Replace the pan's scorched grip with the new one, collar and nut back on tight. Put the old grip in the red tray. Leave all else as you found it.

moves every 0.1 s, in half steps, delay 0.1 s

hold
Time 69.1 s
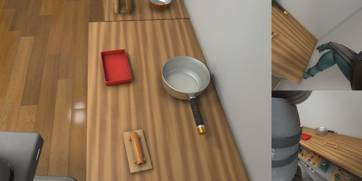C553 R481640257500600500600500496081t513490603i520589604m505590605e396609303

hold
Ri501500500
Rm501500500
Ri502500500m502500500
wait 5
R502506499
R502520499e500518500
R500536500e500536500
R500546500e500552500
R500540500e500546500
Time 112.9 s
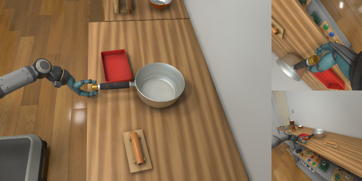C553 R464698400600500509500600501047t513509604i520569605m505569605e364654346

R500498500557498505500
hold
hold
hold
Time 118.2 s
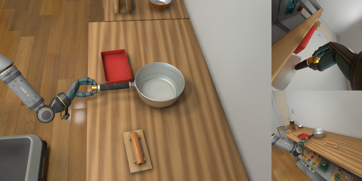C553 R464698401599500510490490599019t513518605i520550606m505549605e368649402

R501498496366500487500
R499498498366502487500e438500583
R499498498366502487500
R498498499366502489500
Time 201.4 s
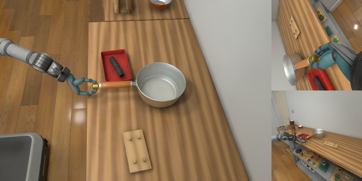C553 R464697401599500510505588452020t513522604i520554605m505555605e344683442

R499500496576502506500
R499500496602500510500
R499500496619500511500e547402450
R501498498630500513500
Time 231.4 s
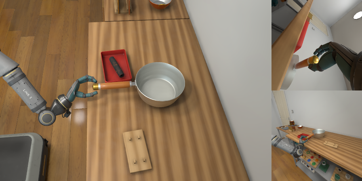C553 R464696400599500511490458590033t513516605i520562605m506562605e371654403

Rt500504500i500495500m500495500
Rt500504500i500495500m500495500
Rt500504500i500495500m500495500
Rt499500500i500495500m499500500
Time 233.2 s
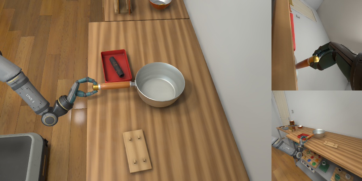C553 R464696400599500512493423564019t512522604i520553605m505554605e373656399

R500498500540500504500i499492497m500492497
R499498498538500504500
R499498498536500505500t503518494
R499498498532500504500t504519494
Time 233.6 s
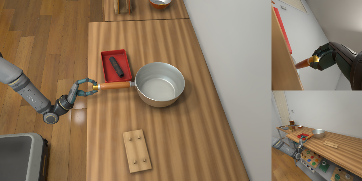C553 R464696400599500512495410543019t512522604i521553605m505554605e374657397

R499498498528500503500m500491496
R500498500521500502500i498492498
hold
hold
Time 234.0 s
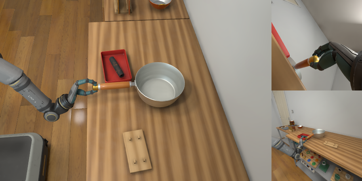C553 R464696400599500511497404529019t511522604i521553605m506554605e375657395

hold
R499498498509500502500
R499498498515500502500
hold
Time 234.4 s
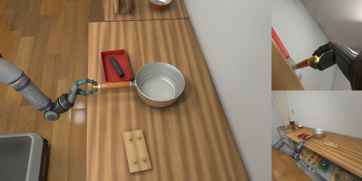C553 R464696400599500512497403526019t511522604i520553605m506554605e375657395

R501498498508500500500t506519494
hold
R499498498
hold
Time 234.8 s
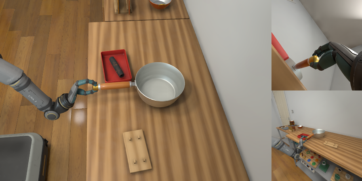C553 R464696400599500512498402521019t512522604i520553605m506554605e375657395

hold
R499498498509500502500
R501498498515500502500
hold
R501498498508500500500
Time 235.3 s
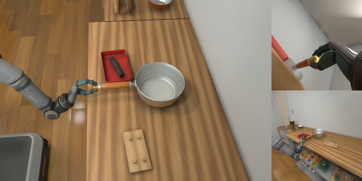C553 R464696400599500512498402517019t512522604i520553605m506554605e375657394

Rt507519494i498491497
hold
hold
R499498498509500502500
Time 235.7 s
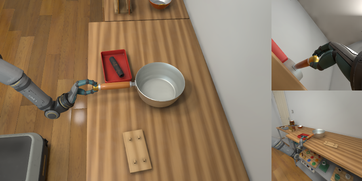C553 R464696399599500512498401514019t512522604i520553605m506554605e375657394

R499498498515500502500
R499498498515500502500
hold
hold
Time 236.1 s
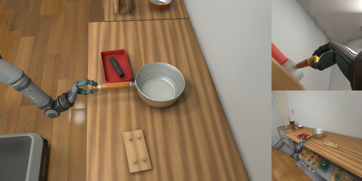C553 R464696399599500512499400508019t513522604i520553605m506554605e375657394

hold
R499498498511500501500
R499498498519500501500
R501498498517500502500
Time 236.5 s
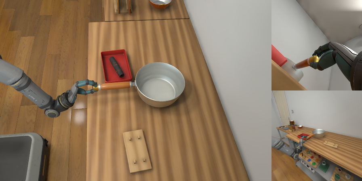C553 R464696399599500512500400505019t512522604i520553605m506554605e375657394

hold
hold
hold
R499498498511500501500
R499498498519498503500
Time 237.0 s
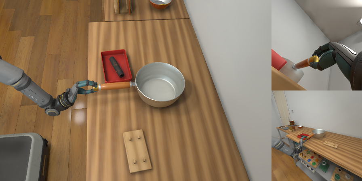C553 R464696399599500512500400499019t512522604i520552605m506554605e375657393

R499498498519498503500t508520494m499491497
hold
Rt502517495i499494498m499492497
Rt497510497i499497499
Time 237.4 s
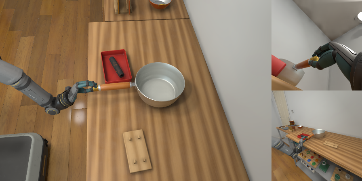C553 R464696399599500513502401490013t520526604i519549604m505554605e375657392

Rt494503499i500499500m500497499
Rt495503499i500497500m500497500
Rt497506498i500496499m500497500
Rt499507498i499495499m500496500
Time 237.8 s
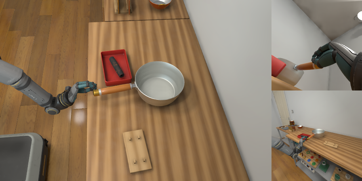C553 R464696399599501513502401490000t515536601i519546604m505546602e375657392

Rt498495504i501500502m501501503
Rm501501503
Rt499497503i501497501m501499502
Rt499491501i500507500m500508501
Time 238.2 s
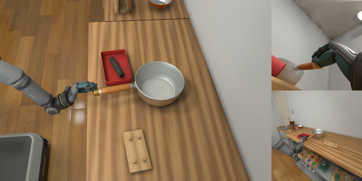C553 R464696399599501513502401490000t513534603i520546605m505545605e375657392

R499500498502500499500t500487500i500514499m500514500
Rt500482500i500519500m500519500
Rt500483500i500517500m500517500
Rt500489500
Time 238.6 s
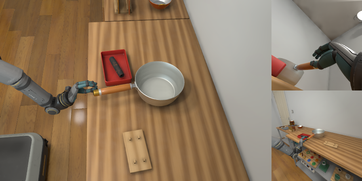C553 R464696399599500513502401489022t513522604i520557605m506557605e375657392

R498498499498500501500
R478498496498502501500
R438498486501504502500
R412494489506510509500
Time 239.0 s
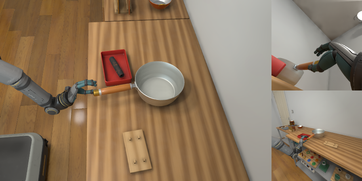C553 R463696399599501513502401490043t513512604i520567605m506568605e375656392

R414484503515522523500
R432478523522532535500
R442474532526540543500
R445476536527542545500
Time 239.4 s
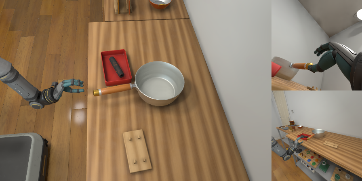C553 R449694398599511502511402482044t513511604i520567605m506568605e368644393

R445474536527542545500
R445476536527540545500
R447476535527540545500
R449476533527540545500
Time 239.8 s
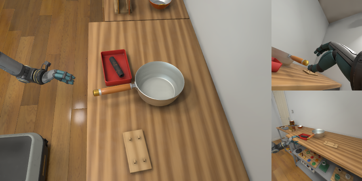C553 R440691404591538482529412462044t513511604i520567605m506568605e354631395

R450476530525542545500
R450476530527542545500
R450476530527542545500
R450476530527542545500
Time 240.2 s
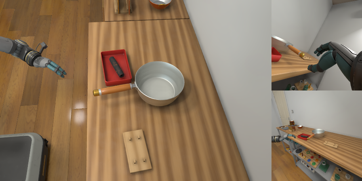C553 R430687409571564470539429441044t513511604i520567605m506568605e344625395

R450478530527542545500
R452480528527542545500
R452480528527542545500
R452480528527540547500
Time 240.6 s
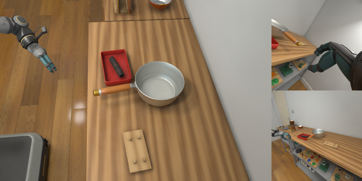C553 R420684415543584467537451421044t513511604i520567605m506568605e342624396

R452480528527540547500
R460482521523534539500
R476488513513522524500
hold
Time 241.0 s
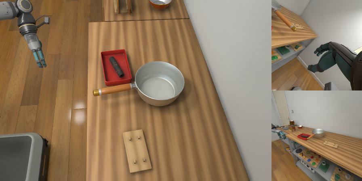C553 R410681420511596475527473408044t513511604i520567605m506568605e345626397

R498500499
hold
hold
B502499500
